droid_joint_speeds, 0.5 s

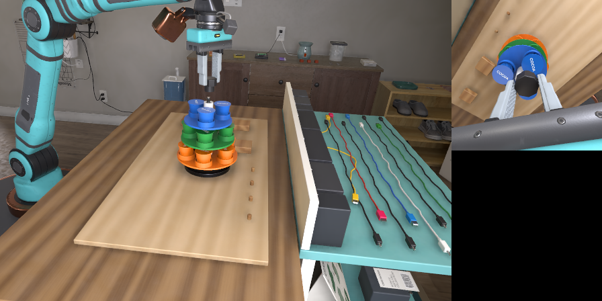R joints 24 19 63 0 97 -162, 775 -319 279, 1 -1 -100, -67 -74 0, 35. Camera 820 -1137 492, 0 89 -45, 100 2 4

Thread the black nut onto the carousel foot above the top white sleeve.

[-0.02, -0.02, 0.08, 0.00, -0.06, 0.02, 0.73]
